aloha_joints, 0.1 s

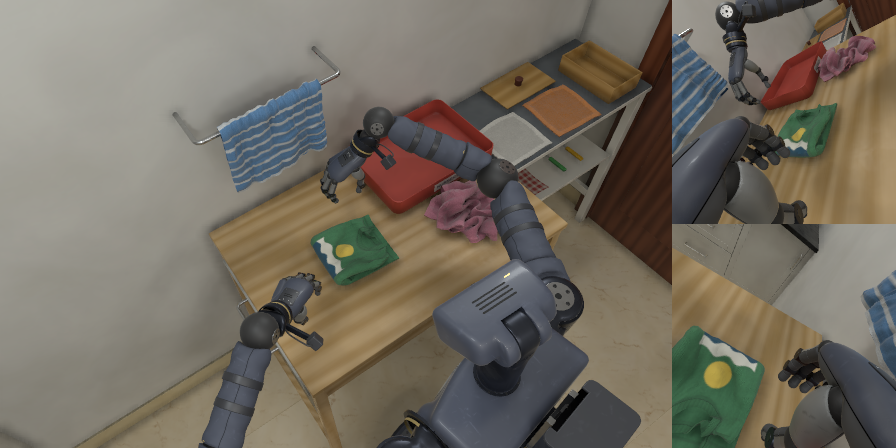R joints 94 37 -71 68 105 -82 -33, 628 -177 995, -1 -3 -100, 39 92 -3, 51, tips 15 15 124, 21 80 125, 4 81 125, -13 81 122, -28 83 110. L joints 96 61 -76 121 106 -53 -4, 453 107 1004, 11 -24 -97, -41 87 -26, 50, tips 15 -14 124, 21 -79 125, 4 -79 125, -13 -80 121, -28 -82 109. Torso joints 556. Base. Camera -59 385 2099, 47 -35 -81, -68 -73 -8
[1.676, 1.066, -1.322, 2.109, 1.855, -0.926, -0.066, 0.52, 0.015, -0.014, 0.124, 0.021, -0.079, 0.125, 0.004, -0.079, 0.125, -0.013, -0.080, 0.121, -0.028, -0.082, 0.109, 1.643, 0.638, -1.239, 1.192, 1.825, -1.428, -0.582, 0.53, 0.015, 0.015, 0.124, 0.021, 0.080, 0.125, 0.004, 0.081, 0.125, -0.013, 0.081, 0.122, -0.028, 0.083, 0.110, 0.556, 0.000, 0.000, 0.000]

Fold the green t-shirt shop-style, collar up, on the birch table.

[1.678, 1.066, -1.321, 2.108, 1.855, -0.927, -0.065, 0.52, 0.015, -0.015, 0.125, 0.021, -0.079, 0.125, 0.004, -0.078, 0.125, -0.013, -0.080, 0.121, -0.028, -0.082, 0.109, 1.636, 0.610, -1.245, 1.213, 1.812, -1.424, -0.555, 0.46, 0.016, 0.018, 0.124, 0.021, 0.078, 0.125, 0.004, 0.079, 0.125, -0.013, 0.079, 0.122, -0.028, 0.083, 0.110, 0.556, 0.000, 0.000, 0.000]
